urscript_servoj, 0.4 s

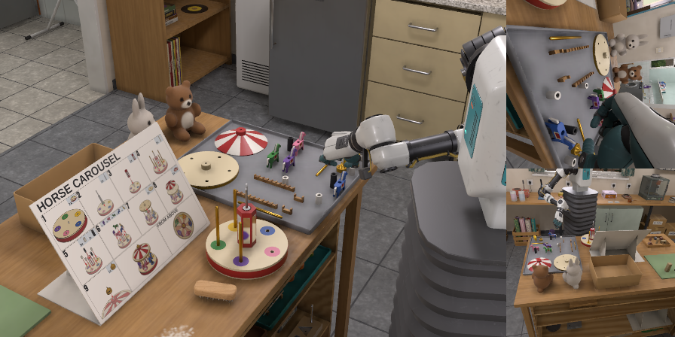R joints -33 36 120 -17 -69 26, 269 -461 912, -16 -57 -81, 98 -18 -7, 8, tips 17 30 106, 18 63 108, 7 44 74, -10 40 66, -22 39 59. Torso joints 455. Base. Camera 342 1063 1860, 9 -84 -54, -99 -11 0
servoj([-0.5751, 0.6309, 2.0966, -0.2891, -1.1987, 0.4597])
rq_move(232)
set_thumb([0.017, 0.030, 0.106])
set_index([0.018, 0.063, 0.108])
set_middle([0.007, 0.044, 0.074])
set_ring([-0.010, 0.040, 0.066])
set_little([-0.022, 0.039, 0.059])
set_torso([0.455])
set_base([0.000, 0.000, 0.0000])

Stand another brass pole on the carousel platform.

servoj([-0.5749, 0.6302, 2.0964, -0.2904, -1.1990, 0.4597])
set_index([0.018, 0.064, 0.108])
set_ring([-0.010, 0.040, 0.065])
set_little([-0.021, 0.039, 0.059])
set_base([0.041, 0.020, -0.1677])
